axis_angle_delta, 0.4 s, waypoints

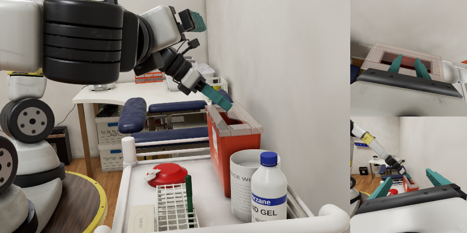R 464 -220 1305, 32 94 -7, 90 -29 33, 110. L 628 173 1091, 74 0 -67, 0 -100 0, 42. Camera 448 -827 1341, 4 96 -27, 100 -6 -7

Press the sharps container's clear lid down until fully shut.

right position: -0.1 0.0 0.0; rotation: -0.74 -0.62 -0.26 0.1
left position: -0.5 -0.1 -2.7; rotation: -0.07 0.93 0.35 0.1
